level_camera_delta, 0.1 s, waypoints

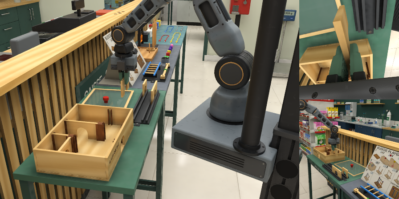R -98 426 1132, 0 100 0, 99 0 -17, 8. Base. Camera 600, 0 41 91, 100 -1 0

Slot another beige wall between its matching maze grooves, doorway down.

R446502383500499500493 B501500500
